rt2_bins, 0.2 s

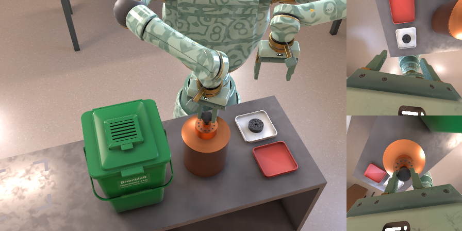R 540 -26 232, -1 0 -100, -31 -95 0, 32. L 392 173 263, 0 -1 -100, -1 -100 1, 88. Base. Camera 1278 -60 1131, -63 -6 -77, -6 100 -2

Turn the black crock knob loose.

0 128 128 126 129 127 119 146 128 128 128 128 128 128 51 128 128 128
